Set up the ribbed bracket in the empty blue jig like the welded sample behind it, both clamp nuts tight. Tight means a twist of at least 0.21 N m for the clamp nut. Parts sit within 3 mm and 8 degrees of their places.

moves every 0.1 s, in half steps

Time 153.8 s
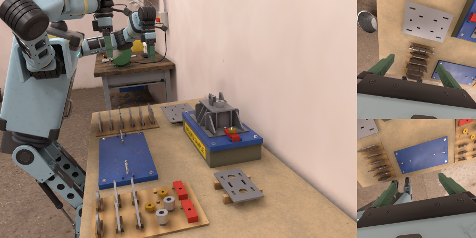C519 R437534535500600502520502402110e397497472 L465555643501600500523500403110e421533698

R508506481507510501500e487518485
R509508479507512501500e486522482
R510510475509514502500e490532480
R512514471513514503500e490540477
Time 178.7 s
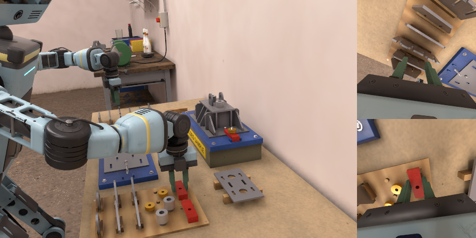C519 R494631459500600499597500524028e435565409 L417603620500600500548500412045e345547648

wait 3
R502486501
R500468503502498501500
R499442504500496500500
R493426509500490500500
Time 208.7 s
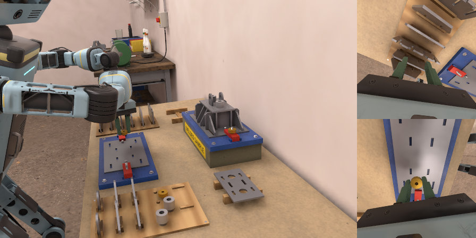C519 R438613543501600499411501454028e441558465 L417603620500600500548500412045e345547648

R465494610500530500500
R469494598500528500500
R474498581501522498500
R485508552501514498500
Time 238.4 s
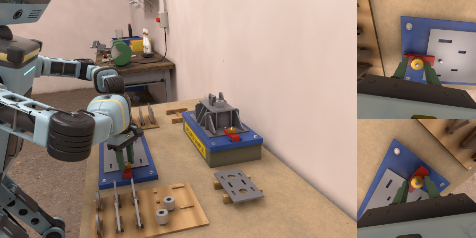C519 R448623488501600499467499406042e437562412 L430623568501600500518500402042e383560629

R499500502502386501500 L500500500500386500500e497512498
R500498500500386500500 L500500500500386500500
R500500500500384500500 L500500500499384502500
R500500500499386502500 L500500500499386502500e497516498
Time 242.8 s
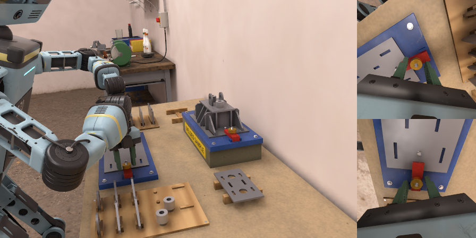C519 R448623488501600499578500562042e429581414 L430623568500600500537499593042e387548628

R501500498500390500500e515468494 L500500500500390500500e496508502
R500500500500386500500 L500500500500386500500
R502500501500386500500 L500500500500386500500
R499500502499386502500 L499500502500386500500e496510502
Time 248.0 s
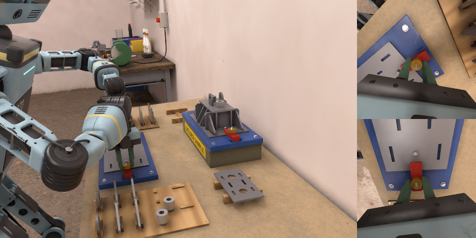C519 R448624488500600499591500541028e428581414 L430624568500600500559500581028e387548628

L502500501500504500500
hold
hold
R501502498500500500514 L502500501500500500514
hold
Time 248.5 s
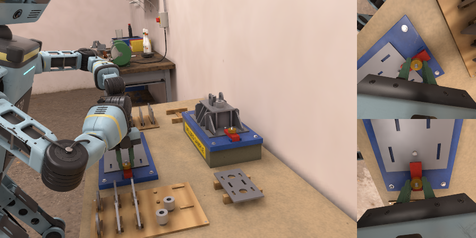C519 R448624488500600499592500540032e428581414 L430624568500600500559500580031e387548628

hold
hold
R499498502500492500500 L500500500500492500500
R499498502500452500500 L500500500500450500500e500498500
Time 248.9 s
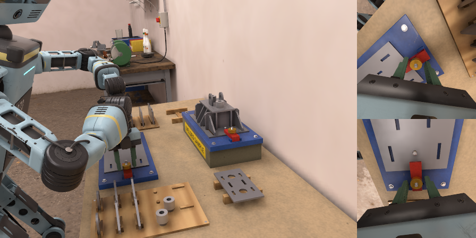C519 R448624488500600499591500542042e428581414 L430624568500600500557500582042e387548628

R500500500500408500500 L500500500500408500500
R503500500500390500500 L500500500500390500500
R500500500500386500500 L498500499500386500500
R499498502502386501500 L498500499500386500500e499508502
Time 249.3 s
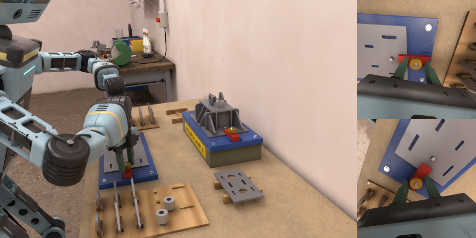C519 R448624488501600499535501594042e431576412 L430624568500600500484500599042e386550629

R499498502500386500500 L500500500500386500500
R500500500500386500500 L500500500500384500500
R502498501500386500500e511472496 L500500500500384500500
R500500500500386503500 L500502500500386500500
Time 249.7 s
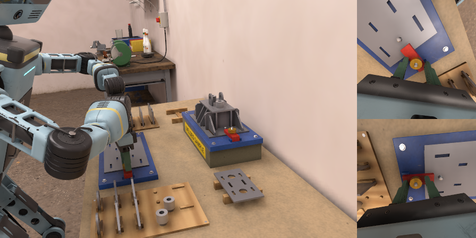C519 R448624488501600499451501587042e433571412 L430624568501600500414501551042e386553629

R500500500500386503500 L500500500500386500500e498508499
R500500500500386500500 L500500500499386502500
R500500500500384500500 L500500500499386502500
R500500500500384500500 L500502500500386500500
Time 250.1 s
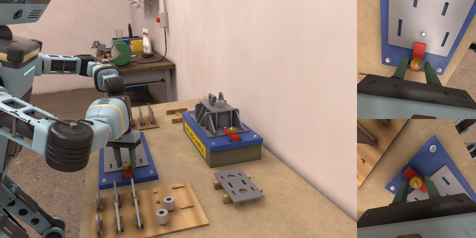C519 R448624488501600499404501529042e435567412 L430624568501600500403501477042e385556629

R502500501502386501500 L500500500500386500500e498510499
R500500503502386501500 L500500500500386500500
R500500500499386502500e507476501 L500498500500384500500
R500498500500386500500 L500500500499386502500
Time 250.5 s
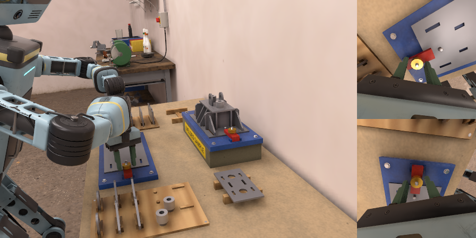C519 R448624488501600499423500437042e436563412 L430624568501600500465501406042e384558629

R500498500500386500500 L500500500499386502500
R497502500499386502500 L500502500500386500500e498516499
R500500500499386502500 L501500498500386500500
R500500500502386501500 L500500500500386500500
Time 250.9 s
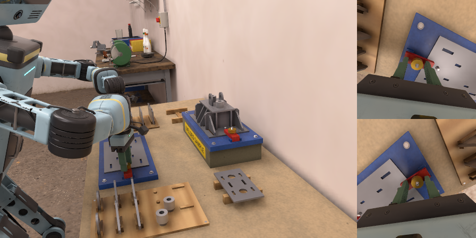C519 R448624488501600498488499401042e438560412 L430624568501600500539500408042e383562628

R502498501502386501500e504478501 L500498500500386500500e494512498
R500500500500384500500 L500500500500386500500
R500500500500392500460 L500502500500392500460
R498502499500434500460 L500502500500434500460
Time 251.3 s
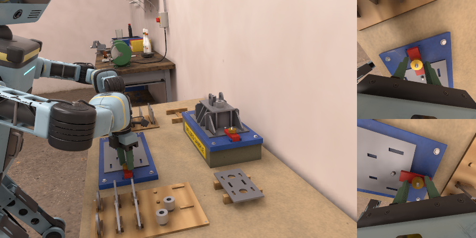C519 R448624487501600499574499433034e438556412 L430624568501600500598500479036e382566628

R502498501500478500466 L500498500500478500463
hold
R499498504500508500500 L500498500500508500500
R499498504500550500500 L500498500500548500500e503486502
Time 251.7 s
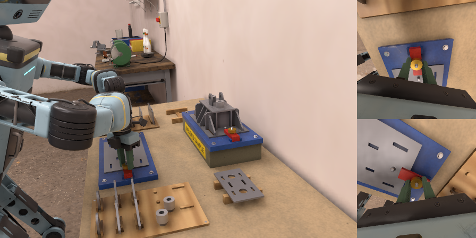C519 R448624487501600499580499441028e438556412 L430624568501600501599499488028e382566628

R499498504500594500500 L500498500500592500500
R499500504501612498500 L499498502500610500500
R498500506501616498500 L499498502500614500500e506480505
R498500506500616500500 L497498500500616500500
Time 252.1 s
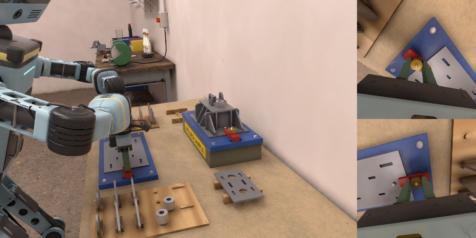C519 R449624487500600499515499401028e437559411 L430624568501600500562500422028e383562628

R498500506500616500500e499512502 L497498500500614500500
R498500506500618500500 L497498500500614500500
R498500506500618500500 L498498503500614500500e503482502
R498500506501618498500 L498498503500616500500
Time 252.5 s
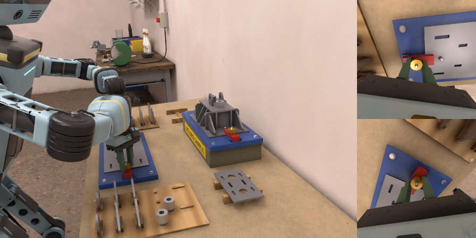C519 R448624487500600499434499425028e436562411 L430624568501600500480500402028e384559629

R498500506501616498500 L498498503500614500500
R498500506500616500500 L498498503500614500500e504482501
R499500504501616498500 L498498503500614500500
R499500504500618497500 L498500503500616500500
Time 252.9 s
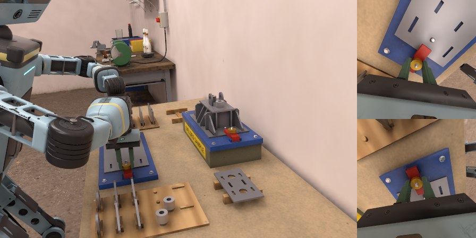C519 R448624487500600499400500502028e435566411 L430624567501600500412500452028e385556629

R501500506500618497500 L499500504501616498500e504482501
R501500506500618497500 L499500504501614498500
R501500506500618497500 L499500504501614498500
R502500504500616497500 L499500504501614498500
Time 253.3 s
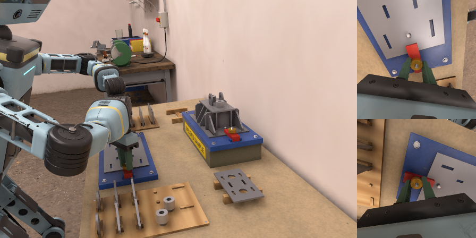C519 R448624487500600499438501578028e433570412 L430624567500600500407500537028e386553628

R502500504500616497500 L499500504501614498500e504482501
R500500503500618497500 L499500504501614498500
R500500503500618497500e493520505 L500500503501614498500
R502500501498618499500 L500500503500614500500
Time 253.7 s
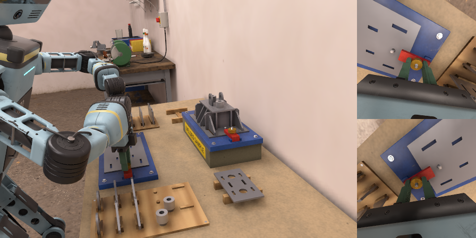C519 R448624487501600499519501598028e431575412 L430624568500600500468500595028e387550628

R502500501498618499500 L500500503500616500500
R502502501498618499500 L500500503498616499500e503484500
R502502501500610500500 L500500503498608499500
R500502500500570500500 L500500503500566500500
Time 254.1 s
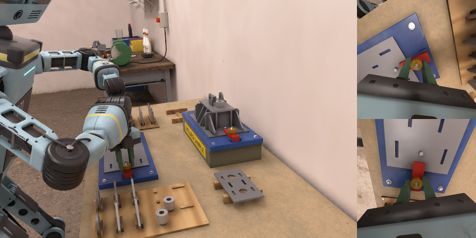C519 R448624488500600499586500550030e429581413 L430624568500600500550500587028e388547628

L502500501500526500500
R500500500500506500500
hold
hold
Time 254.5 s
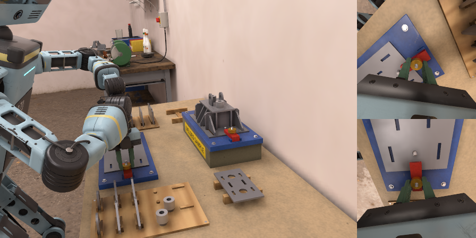C519 R448624488500600499591500541028e428581414 L430624568500600500558500581028e388547628

L502500501500528500500
L502500501500548500500
L500500503500536500500
hold
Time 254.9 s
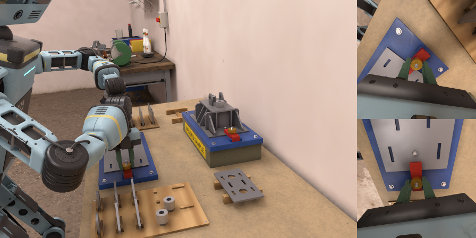C519 R448624488500600499591500540028e428581414 L430624568500600500574500567029e388547628

hold
R500500500498500499516 L502500501501502498515
hold
R500500500
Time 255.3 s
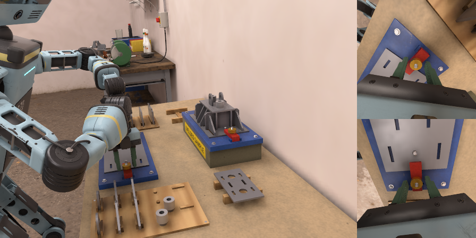C519 R448624488501600499591500540044e429581414 L430624568501600500576499565044e388547628

hold
R500498500 L498498499
R500488500 L498486499
R500472500 L499472502500498500500
R501448493500492500500e513468493 L499448507500492500500
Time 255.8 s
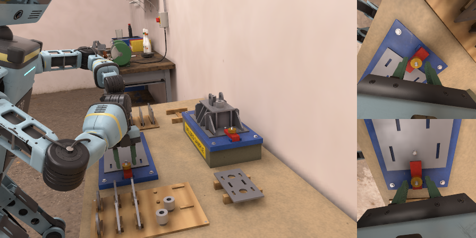C519 R448621488501600499591500540044e429580414 L430621568501600501575499566044e387546629

R501434486502478501497e523440480 L497434513499482502497
R503452470502460501500e518428461 L496452525499464502500
R502482456499446502500e500448452 L492480537500446500500
R504494450500438500500e487468452 L492490542500438500500
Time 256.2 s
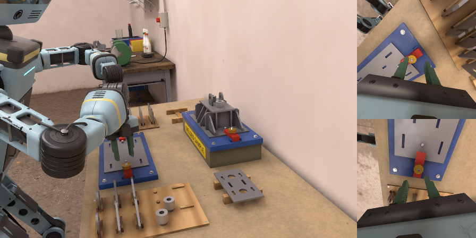C519 R449612481501600499577500564041e432568406 L429611573501600500555499583041e382541633

R503496451502436501496e481476452 L492494542500438500497
R504496450499436502500 L492496542502438501500
R504494450500436500500 L494492541502440501500e471492518
R504498450500438500500 L492494542500440500500e468492518
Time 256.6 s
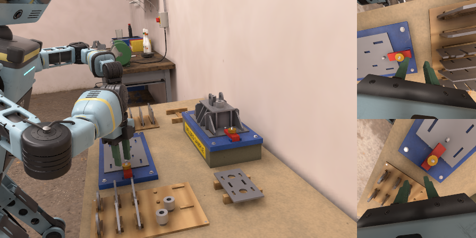C519 R450611470500600499537501593037e427563396 L427609583500600500511500599038e375540637

R504498450500438500497 L492494542500438500497e468494518
R504496450500436500500 L492494542500438500500
R504496450500436500500 L492492542500438500500
R504496450500436500500 L492492542500438500500
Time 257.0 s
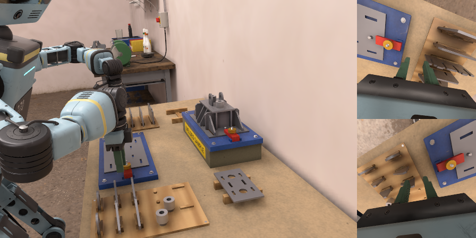C519 R451610459501600499490501600034e421559387 L425608592501600500464500593035e368539641

R504498450499436502496 L492494542500438500496
R504496450499436502500 L492494542500438500500
R504496450500436500500 L492496542502440501500
R504496450500436500500 L492494542502440501500e471492511
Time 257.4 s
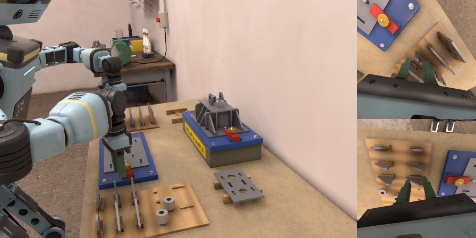C519 R452609448500600499445501583030e415554379 L423607601501600500425500567031e361540644

R503498451500438500497 L492494542500438500497
R504498450500438500500 L492494542500438500500
R504496450500436500500 L491496541500438500500
R504496450500436500500 L494492541500438500500
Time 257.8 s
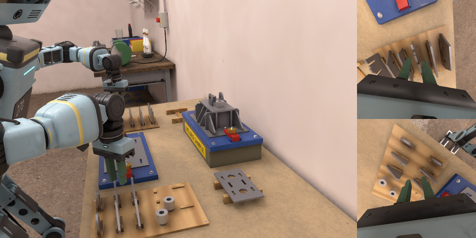C519 R452609438500600499415501553027e407550373 L422606609501600500405500531028e354539646

R504496450499436502496 L494492541500440500496
R504496450499436502500 L493494538500446500500
R503496451500438500500 L494498533500454500500
R503498454500442500500 L496510522500470500500
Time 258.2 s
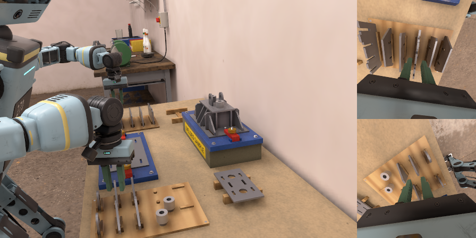C519 R453608426500600499400500502023e401547369 L420604619501600500401501483024e349539647

R502500461500450500500 L498522509500486500500e500500500
R501512476500468500500 L500524503
R501522488500486500500 L501516498
R501522496 L498510499
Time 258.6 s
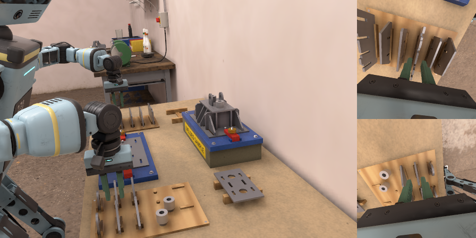C519 R454610420500600500403500476023e397545367 L420608620501600500403501477024e349540647

R500516500
R500510500500500500500 L500500500
R500504500
hold
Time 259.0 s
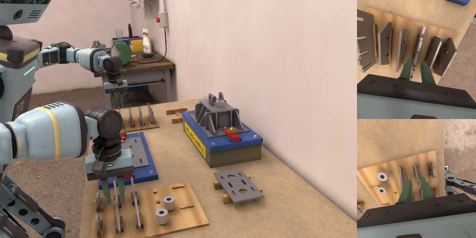C519 R454613420500600500403500476023e397546367 L420609620501600500403501477024e349540647

hold
L502508501
L500518503
L500530503
L499538502
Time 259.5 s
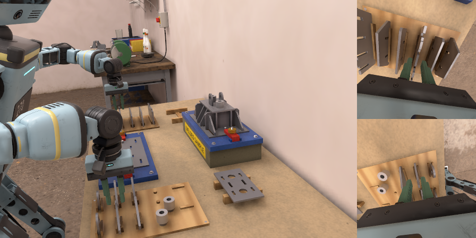C519 R454613420500600500403500476023e397546367 L420613620501600500403501477024e349541647

L500540500
L500536500
L500526500
L499518502
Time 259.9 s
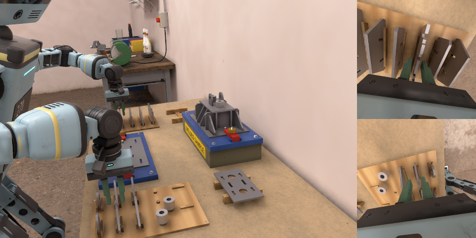C519 R454613420500600500403500476023e397546367 L420620620501600500403501477024e351544647

hold
L500502500
L501500498500500500476
hold
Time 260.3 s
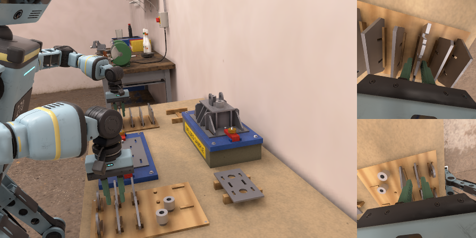C519 R454613420500600500403500476023e397546367 L420621621501600500403501477017e351544647

hold
hold
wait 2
L500486500
L500470500
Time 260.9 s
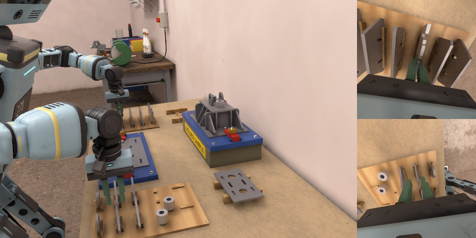C519 R454613420500600500403500476023e397546367 L420621621500600500403500477006e351544647

L502440494
L505422481e503474500
L517446442e535478492
L528482403e569494480
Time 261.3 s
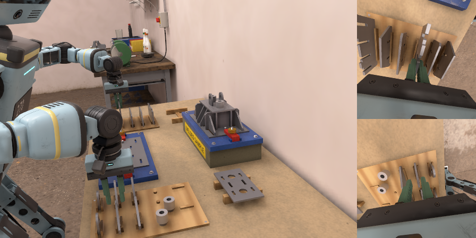C519 R454612420500600500403500476023e397546367 L421608615501600500403501477006e353540647

L536502383e589502471
L537502382e591502465
L532500381e594504454
L532498381e593504446
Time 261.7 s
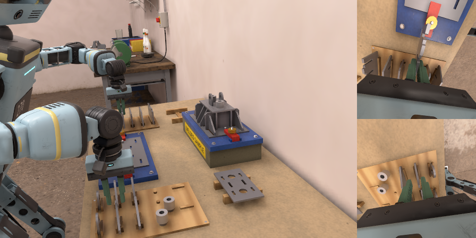C519 R454613420500600499403500476023e398546367 L430609589500600501403501477006e373540639

L533502383e592506438
L534502382500500500500e590506431
L534500382e586506423
L534498382e579506415
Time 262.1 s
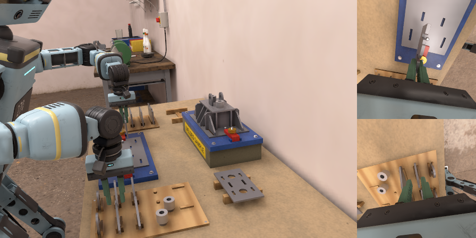C519 R454613420500600499403500476023e398546367 L437610563500600501403500477006e393542624

L533500383e572508409
L532502385e564508405
L530502394e554508408
L526500409e541508418
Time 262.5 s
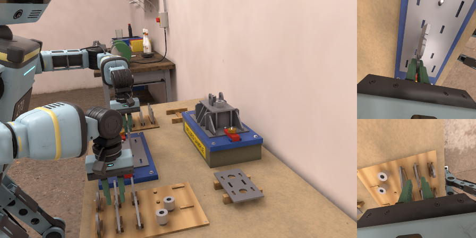C519 R454613420500600499403500476023e398546367 L445611538500600501403500477006e407544603

L517508442e525510446
L508516473e511510473
L502518494e502510491
L503512500e500506497
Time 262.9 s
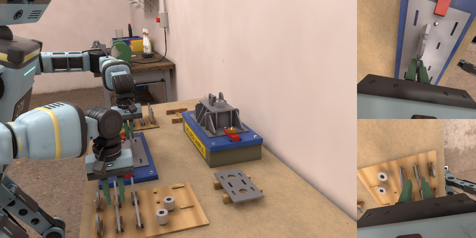C519 R454613420500600500403500476023e397546367 L447615530501600501403501477006e411546595

hold
hold
hold
L499496502
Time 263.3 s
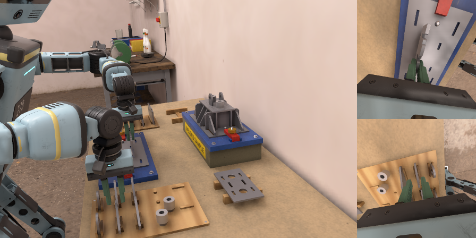C519 R454613420500600500403500476023e398546367 L447616530501600501403501477006e411547595

hold
hold
L498496499
L496496499
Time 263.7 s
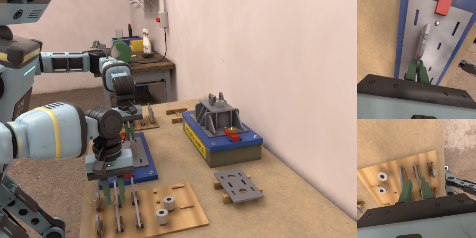C519 R454613420500600500403500476023e397546367 L447616530501600501403501477006e411547595

L497500500
L500502500
L500502500
L498502499
